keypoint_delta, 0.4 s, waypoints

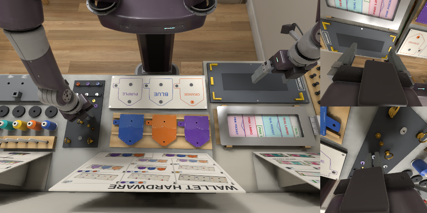R -297 652 184, 0 100 0, -77 0 -64, 9. L 373 504 271, 0 100 0, -100 0 1, 94. Base. Camera 682, 0 95 32, 100 0 0

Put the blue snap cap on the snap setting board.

R501508500503500502496499496 L500500500 B500500500
